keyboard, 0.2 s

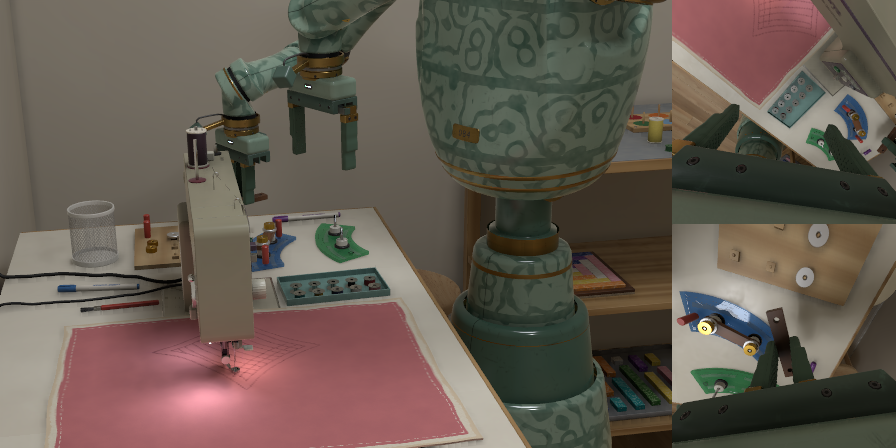R -181 611 1926, 0 100 1, -62 -1 78, 17. L -28 444 1605, 0 100 0, -63 0 78, 110. Base. Camera 696, -1 33 94, 100 2 0

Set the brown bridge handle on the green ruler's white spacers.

R> d48 s9 q16 x6
